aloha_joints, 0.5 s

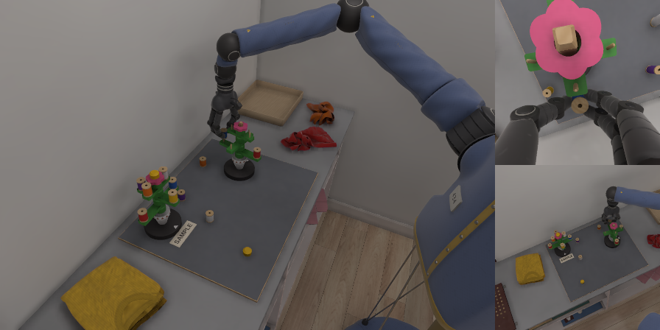R joints 119 46 -130 84 -73 23 72, 852 -483 176, 1 3 -100, 62 78 3, 17, tips 0 -20 176, 15 20 178, -15 19 178. Torso joints 624. Base. Camera 595 651 987, 10 -75 -65, -98 -17 4
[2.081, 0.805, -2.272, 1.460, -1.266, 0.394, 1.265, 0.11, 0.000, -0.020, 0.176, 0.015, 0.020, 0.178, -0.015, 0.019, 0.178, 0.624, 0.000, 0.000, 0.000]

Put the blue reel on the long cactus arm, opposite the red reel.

[2.061, 0.809, -2.268, 1.461, -1.253, 0.381, 1.268, 0.01, 0.000, -0.009, 0.173, 0.015, 0.011, 0.175, -0.015, 0.011, 0.175, 0.624, 0.000, 0.000, 0.000]
